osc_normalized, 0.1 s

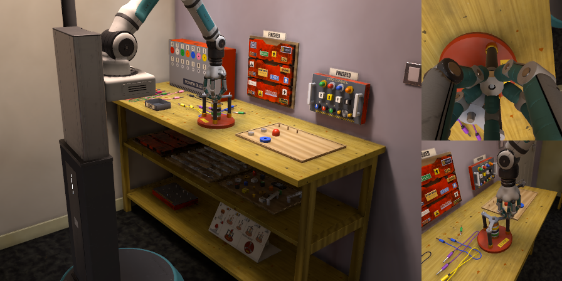R 567 91 158, 0 -1 -100, -40 92 0, 22, tips 0 -19 146, 18 -6 147, 12 16 146, -11 15 147, -18 -6 146. Base. Camera -573 -1649 704, 51 79 -35, 84 -54 1

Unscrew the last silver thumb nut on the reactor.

[0.000, 0.000, 0.000, 0.005, -0.002, 0.309, 0.90, 0.000, 0.000, 0.000, 0.000, 0.000, 0.000, 0.000, 0.000, 0.000, 0.000, 0.000, 0.000, 0.000, 0.000, 0.000, 0.000, 0.000, 0.000]
